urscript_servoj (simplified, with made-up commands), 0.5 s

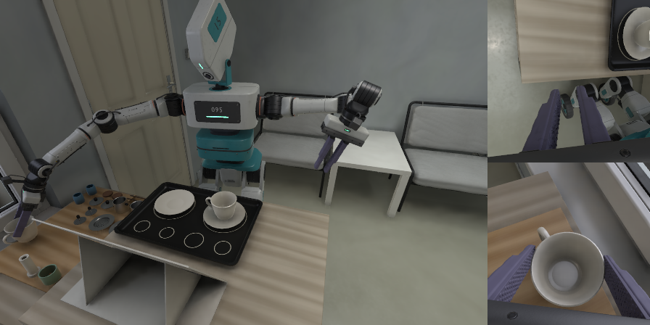R joints 84 58 -115 38 -86 36 -150, 595 -724 750, 44 -39 -81, -66 -75 0, 95. L joints 123 77 -100 86 -64 108 16, 401 426 1004, 0 -34 -94, 0 -94 34, 24. Torso joints 263. Base. Camera 1139 301 1438, -85 -16 -50, -17 98 -3
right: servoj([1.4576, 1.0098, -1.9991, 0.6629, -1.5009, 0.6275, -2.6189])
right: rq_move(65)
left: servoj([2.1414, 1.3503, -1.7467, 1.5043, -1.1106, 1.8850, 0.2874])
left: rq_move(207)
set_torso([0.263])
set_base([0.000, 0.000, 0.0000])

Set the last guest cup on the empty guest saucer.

right: servoj([1.8158, 1.0912, -2.1397, 1.1883, -1.9455, 1.0323, -1.8663])
right: rq_move(85)
left: servoj([2.1411, 1.3507, -1.7469, 1.5037, -1.1109, 1.8848, 0.2864])
set_base([0.000, 0.000, 0.0003])
